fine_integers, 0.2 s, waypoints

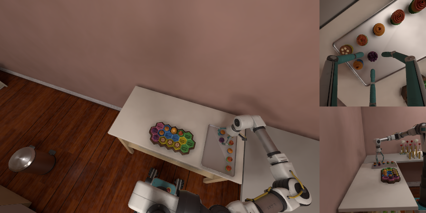R 547 -315 59, -1 0 -100, -50 87 0, 62, tips 0 -38 199, 32 19 199, -32 19 200. Base. Camera 62 14 1087, 48 19 -85, 35 -94 -1
54704,-31518,5862,8036,-30293,37,6218,0,-3766,19937,3216,1865,19936,-3249,1899,19964,0,0,0

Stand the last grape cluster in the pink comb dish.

54778,-31532,4634,8035,-30294,48,5306,0,-3271,19937,2818,1666,19936,-2901,1650,19964,-6,10,0
